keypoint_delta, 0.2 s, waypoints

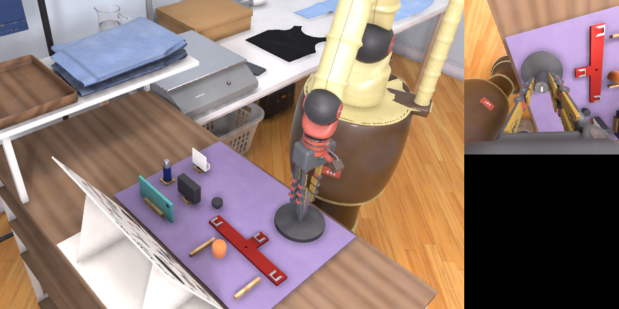R 228 815 856, 1 100 0, -85 1 -53, 34. Camera 1741, 3 62 78, 100 -5 0

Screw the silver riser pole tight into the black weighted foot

R500500500479501521521501482
